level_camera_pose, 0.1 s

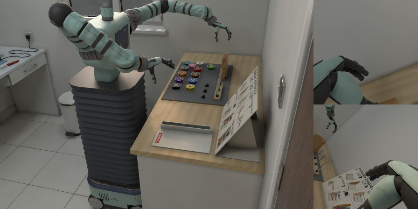R 3 535 1169, 44 87 24, 76 -50 42, 81, tips 13 -10 103, 18 89 104, 3 90 105. L 382 603 1791, 7 92 -40, -99 11 7, 60, tips 13 -3 105, 18 -76 106, 3 -76 105. Base. Camera 875, -2 51 86, 100 5 0
R501634542544587524576450542081t500500500i500500500m500500500 L595651698507592460401511507060t500500500i500500500m500500500 B500500500

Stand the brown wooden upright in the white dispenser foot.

L599659704503595468401508515060
